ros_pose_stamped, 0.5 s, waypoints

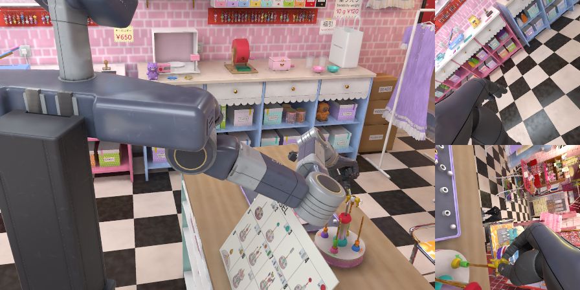R 480 -618 203, -21 -46 -86, 88 -47 3, 0, tips 15 37 125, 16 56 126, 6 45 63, -10 43 56, -22 41 51. L 410 368 289, 0 0 -100, -92 -39 1, 96, tips 15 12 123, 21 -106 124, 4 -106 125, -13 -107 122, -28 -104 102. Base. Camera -608 -390 858, 88 16 -44, 19 -98 3
right_pose: {position: {x: 0.4804, y: -0.6183, z: 0.2031}, orientation: {x: 0.829, y: 0.494, z: -0.216, w: 0.147}}
right_gripper: {position: 0.0000}
right_thumb: {thumb_x: 0.0155, thumb_y: 0.0370, thumb_z: 0.1246}
right_index: {index_x: 0.0164, index_y: 0.0560, index_z: 0.1255}
right_middle: {middle_x: 0.0063, middle_y: 0.0450, middle_z: 0.0626}
right_ring: {ring_x: -0.0098, ring_y: 0.0431, ring_z: 0.0560}
right_little: {little_x: -0.0217, little_y: 0.0414, little_z: 0.0508}
left_pose: {position: {x: 0.4103, y: 0.3683, z: 0.2894}, orientation: {x: 0.834, y: -0.551, z: -0.001, w: 0.003}}
left_gripper: {position: 0.0960}
left_thumb: {thumb_x: 0.0150, thumb_y: 0.0120, thumb_z: 0.1231}
left_index: {index_x: 0.0211, index_y: -0.1057, index_z: 0.1242}
left_middle: {middle_x: 0.0040, middle_y: -0.1062, middle_z: 0.1253}
left_ring: {ring_x: -0.0126, ring_y: -0.1069, ring_z: 0.1215}
left_little: {little_x: -0.0282, little_y: -0.1044, little_z: 0.1022}
base: {forward: 0.0000, left: 0.0000, turn_left: 0.000}

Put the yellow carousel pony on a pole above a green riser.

right_pose: {position: {x: 0.4804, y: -0.6180, z: 0.1657}, orientation: {x: 0.829, y: 0.494, z: -0.216, w: 0.147}}
right_thumb: {thumb_x: 0.0177, thumb_y: 0.0481, thumb_z: 0.1212}
right_index: {index_x: 0.0179, index_y: 0.0459, index_z: 0.1218}
right_middle: {middle_x: 0.0062, middle_y: 0.0450, middle_z: 0.0625}
right_ring: {ring_x: -0.0100, ring_y: 0.0426, ring_z: 0.0558}
right_little: {little_x: -0.0214, little_y: 0.0414, little_z: 0.0507}
left_pose: {position: {x: 0.4103, y: 0.3685, z: 0.2893}, orientation: {x: 0.834, y: -0.551, z: -0.001, w: 0.003}}
base: {forward: 0.0002, left: 0.0001, turn_left: 0.000}
